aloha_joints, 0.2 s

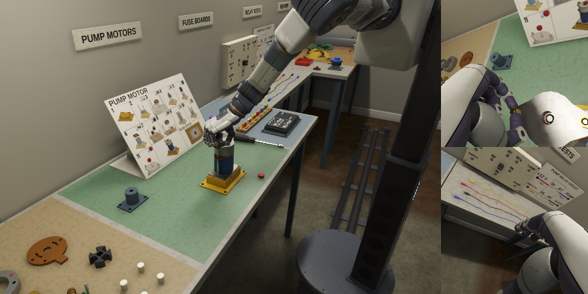R joints -46 65 92 129 93 -99 14, 304 -469 497, 0 0 -100, 100 0 0, 96, tips 15 -12 123, 21 106 124, 4 106 125, -13 107 122, -28 104 102. L joints 48 101 -98 117 17 -45 113, 318 563 148, 0 0 -100, -66 -75 0, 0, tips 18 -34 106, 19 -55 108, 7 -44 66, -10 -40 59, -21 -40 54. Torso joints 900. Camera -264 1165 608, 60 -64 -48, -73 -69 0
[0.837, 1.764, -1.703, 2.042, 0.291, -0.792, 1.969, 0.00, 0.018, -0.034, 0.106, 0.019, -0.055, 0.108, 0.007, -0.044, 0.066, -0.010, -0.040, 0.059, -0.021, -0.040, 0.054, -0.801, 1.141, 1.607, 2.244, 1.624, -1.719, 0.247, 1.00, 0.015, -0.012, 0.123, 0.021, 0.106, 0.124, 0.004, 0.106, 0.125, -0.013, 0.107, 0.122, -0.028, 0.104, 0.102, 0.900]

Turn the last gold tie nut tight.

[0.857, 1.814, -1.761, 1.972, 0.144, -0.453, 1.769, 0.00, 0.019, -0.048, 0.098, 0.022, -0.040, 0.098, 0.007, -0.044, 0.064, -0.010, -0.041, 0.057, -0.021, -0.041, 0.052, -0.802, 1.138, 1.603, 2.246, 1.621, -1.715, 0.245, 1.00, 0.015, -0.012, 0.123, 0.021, 0.106, 0.124, 0.004, 0.106, 0.125, -0.013, 0.107, 0.122, -0.028, 0.104, 0.102, 0.902]
